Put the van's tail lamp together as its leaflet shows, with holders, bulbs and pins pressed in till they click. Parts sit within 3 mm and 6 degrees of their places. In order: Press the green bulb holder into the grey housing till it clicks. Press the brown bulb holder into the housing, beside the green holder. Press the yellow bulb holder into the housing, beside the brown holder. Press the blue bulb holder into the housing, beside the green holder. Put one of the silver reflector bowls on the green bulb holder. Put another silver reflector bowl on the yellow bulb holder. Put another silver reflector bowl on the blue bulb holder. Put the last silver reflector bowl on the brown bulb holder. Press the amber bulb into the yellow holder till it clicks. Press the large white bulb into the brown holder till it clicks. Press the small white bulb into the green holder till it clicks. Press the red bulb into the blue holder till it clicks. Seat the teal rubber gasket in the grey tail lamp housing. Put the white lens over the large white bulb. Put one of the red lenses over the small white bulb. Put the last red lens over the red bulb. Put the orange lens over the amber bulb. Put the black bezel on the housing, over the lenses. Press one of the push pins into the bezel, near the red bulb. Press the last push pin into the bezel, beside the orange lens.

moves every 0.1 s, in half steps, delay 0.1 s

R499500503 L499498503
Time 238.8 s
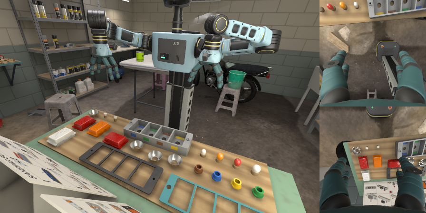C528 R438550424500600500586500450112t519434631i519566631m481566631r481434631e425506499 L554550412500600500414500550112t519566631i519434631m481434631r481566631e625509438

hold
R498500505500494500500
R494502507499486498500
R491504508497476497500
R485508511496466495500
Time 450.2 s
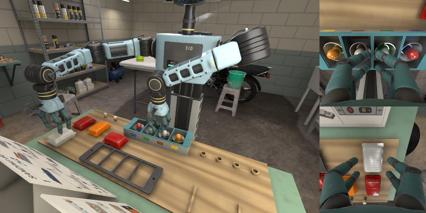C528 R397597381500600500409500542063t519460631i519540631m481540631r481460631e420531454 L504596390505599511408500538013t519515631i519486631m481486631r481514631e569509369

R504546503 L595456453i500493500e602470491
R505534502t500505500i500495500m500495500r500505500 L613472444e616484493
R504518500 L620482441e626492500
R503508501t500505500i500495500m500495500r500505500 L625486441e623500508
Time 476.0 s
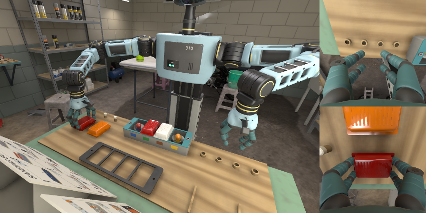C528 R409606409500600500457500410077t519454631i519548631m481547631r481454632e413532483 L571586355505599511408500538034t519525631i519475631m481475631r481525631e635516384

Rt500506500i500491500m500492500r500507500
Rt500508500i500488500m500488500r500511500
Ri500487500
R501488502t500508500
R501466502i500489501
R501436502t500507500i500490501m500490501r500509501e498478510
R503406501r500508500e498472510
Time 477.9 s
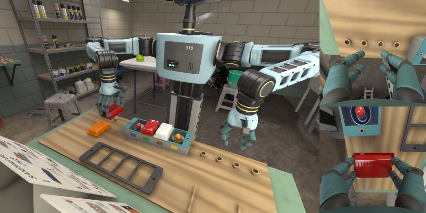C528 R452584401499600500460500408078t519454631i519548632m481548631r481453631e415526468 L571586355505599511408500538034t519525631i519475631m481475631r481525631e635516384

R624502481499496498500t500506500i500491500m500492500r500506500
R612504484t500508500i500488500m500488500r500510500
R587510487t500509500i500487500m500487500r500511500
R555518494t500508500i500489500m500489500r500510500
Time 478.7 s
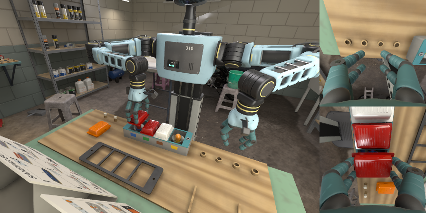C528 R480587396500600500462500407077t519454631i519548631m481547631r481453632e424529447 L571586355505599511408500538034t519525631i519475631m481475631r481525631e635516384

Rt500505500i500494500m500494500
Rt500504501m500495501r500505501
Ri500495501r500504501
Rm500496501r500503501
Rt500506500i500492501m500492500r500507500
Rt500508500i500487501m500488500r500511500
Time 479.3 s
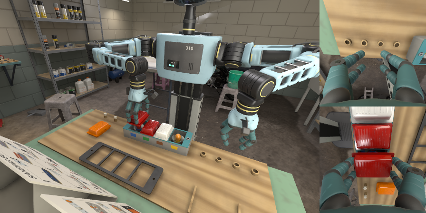C528 R480588396500600500462500407078t519454631i519548632m481548632r481453632e424529447 L571586355505599511408500538034t519525631i519475631m481475631r481525631e635516384

Rt500509500i500487500m500487500
hold
R499502503
R498518505501498493500
R496534506502498486500
R495538504503498483500
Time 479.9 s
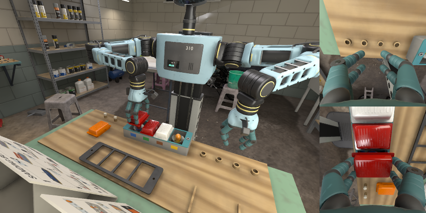C528 R480588396501600500463501407077t519454631i519547632m481547632r481454632e423530448 L571586355505599511408500538034t519525631i519475631m481475631r481525631e635516384

R496530502502498486500
R496520502
R496512500
R494506501
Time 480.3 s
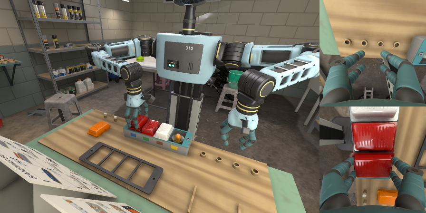C528 R480594397509600502464505407077t519454631i519547632m481547632r481454632e422533451 L571586355505599511408500538034t519525631i519475631m481475631r481525631e635516384

R493504499
R496504502498502510500
R501506502495502518500t500508500i500488500m500489500r500510500
R506508504495500518500
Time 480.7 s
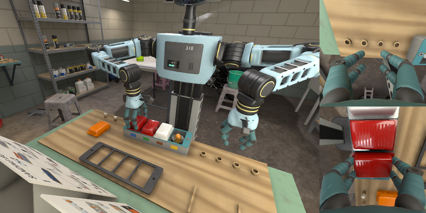C528 R479595396509600502464505407077t519454631i519547632m481547632r481454632e422533451 L571586355505599511408500538034t519525631i519475631m481475631r481525631e635516384

R506510504497500512500
hold
R502504504
Rt500507500i500490500m500490500r500509500
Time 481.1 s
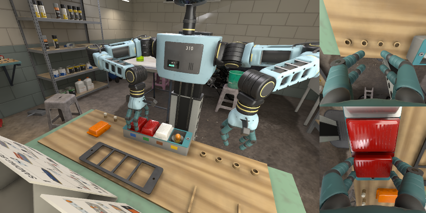C528 R480597396500600500463500407077t519454631i519547632m481547632r481454632e424533448 L571586355505599511408500538034t519525631i519475631m481475631r481525631e635516384

hold
R499500503m500490500r500508500
Rt500506500m500491500r500507500
Rt500505500i500491500m500492500r500506500
R499500503i500492500r500505500
Ri500493501m500494501
R499502503t500504501i500494501r500504501
Rm500495501
Rt500504500m500494500
Rt500508500i500488500m500489500r500509500
Rt500509500i500487500m500488500r500511500
hold
Rt500504500i500494500m500494500r500505500
Rt500499500i500501500m500501500r500499500
Rt500498500i500502500m500502500r500497500
Rt500496500i500504500m500504500r500496500
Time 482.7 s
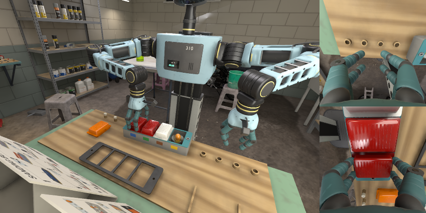C528 R480597396500600500463500407080t519453631i519549631m481548631r481452632e424533448 L571586355505599511408500538034t519525631i519475631m481475631r481525631e635516384

Rt500496500i500504500m500504500r500496500
Rt500496500m500503500r500498500
R499498503t500497500i500501500r500498500
hold
Ri500501500m500501500
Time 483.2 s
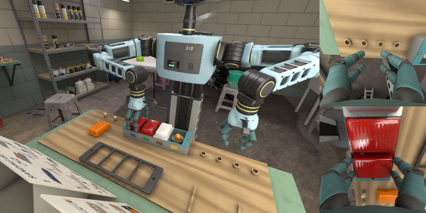C528 R480597396500600500463500407089t519447631i519552631m481552631r481448632e424534448 L571586355505599511408500538034t519525631i519475631m481475631r481525631e635516384

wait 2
R499478503r500499500
R495458503t500498500i500502500m500502500r500497500
R467444505e483468521
R434446505500502500500
